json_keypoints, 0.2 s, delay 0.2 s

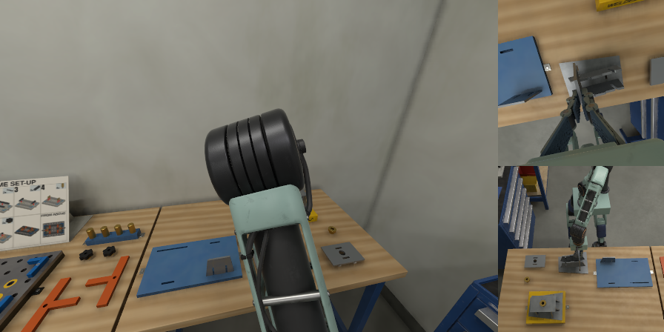R 470 -91 992, 1 -1 -100, 0 -100 1, 5. Base. Camera 10 112 1511, 88 -23 -41, -25 -97 0
{"arm": {"points": [469.4, -90.3, 1111.8, 470.0, -78.5, 991.8, 470.0, -103.8, 991.9]}, "base": [0.0, 0.0, 0.000]}

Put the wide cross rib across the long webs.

{"arm": {"points": [468.6, -90.2, 1090.0, 469.3, -81.2, 969.9, 469.3, -101.2, 970.1]}, "base": [-0.1, 0.3, 0.000]}
